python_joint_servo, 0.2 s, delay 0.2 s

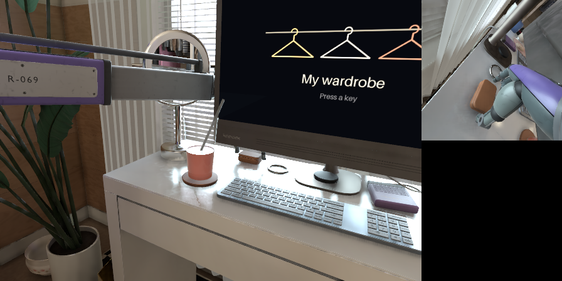R joints 62 85 290 -35 -83 81, 329 -741 31, -3 9 -100, -78 -63 -4, 54, tips 15 -2 122, 15 97 121, 7 36 86, -9 31 78, -18 32 70. Torso joints 591. Camera -445 -394 335, 92 -25 -30, -26 -97 2
arm.servo_j([1.080, 1.478, 0.290, -0.618, -1.456, 1.421])
arm.gripper.move(0.054)
arm.move_thumb(0.015, -0.002, 0.122)
arm.move_index(0.015, 0.097, 0.121)
arm.move_middle(0.007, 0.036, 0.086)
arm.move_ring(-0.009, 0.031, 0.078)
arm.move_little(-0.018, 0.032, 0.070)
torso.move(0.591)

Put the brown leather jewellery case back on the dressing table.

arm.servo_j([1.081, 1.488, 0.285, -0.633, -1.456, 1.400])
arm.gripper.move(0.053)
arm.move_middle(0.007, 0.037, 0.086)
arm.move_ring(-0.009, 0.031, 0.077)
arm.move_little(-0.018, 0.033, 0.070)
